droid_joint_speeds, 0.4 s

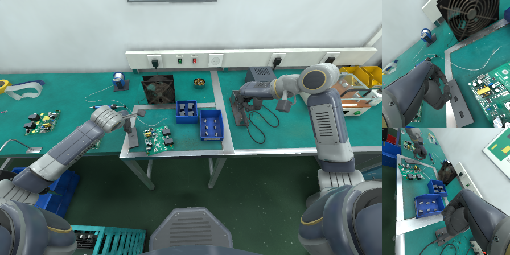R joints 58 53 -51 105 74 -89 -22, 476 -203 192, 8 11 -99, 64 76 14, 0, tips 21 44 80, 17 46 124, 6 43 74, -10 40 66, -22 39 60. L joints 63 57 -92 100 26 -73 58, 521 268 33, 0 0 -100, -96 -29 0, 0, tips 18 -35 106, 19 -55 108, 6 -45 64, -10 -42 57, -22 -42 52. Torso joints 503. Base. Head -2 54. Camera 106 -3 604, 58 -2 -81, -4 -100 0

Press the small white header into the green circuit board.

[0.00, 0.00, 0.00, 0.00, 0.00, 0.00, 0.00, 1.00, 0.000, 0.000, 0.000, 0.000, 0.000, 0.000, 0.000, 0.000, 0.000, 0.000, 0.000, 0.000, 0.000, 0.000, 0.000, -0.01, 0.06, 0.07, 0.06, 0.09, -0.06, -0.05, 1.00, 0.000, 0.000, 0.000, 0.000, 0.000, 0.000, 0.000, 0.000, 0.000, 0.000, 0.000, 0.000, 0.000, 0.000, 0.000, 0.000, 0.000, 0.000, 0.000, 0.00, 0.00]
